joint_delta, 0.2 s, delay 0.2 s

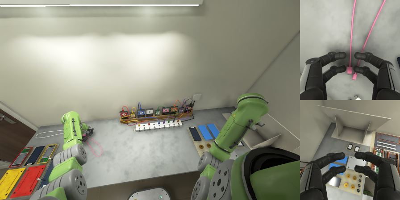R joints 46 2 43 105 100 148 -135, 356 -592 331, 16 -62 -77, -97 -26 1, 20, tips 18 -18 131, 18 18 131, -18 18 131, -18 -18 131. L joints 26 35 13 40 34 -106 -26, 573 440 14, -1 0 -100, -83 55 1, 17, tips 19 17 131, 18 -16 131, -18 -16 131, -18 16 131. Torso joints 803. Base. Camera 115 -12 804, 71 -11 -69, -15 -99 0

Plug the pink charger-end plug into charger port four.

R500500500500500500500501t500500500i500500500m500500500r500500500 L500521467477476551476499t500499500i500500500m500499500r500500500 B500500500
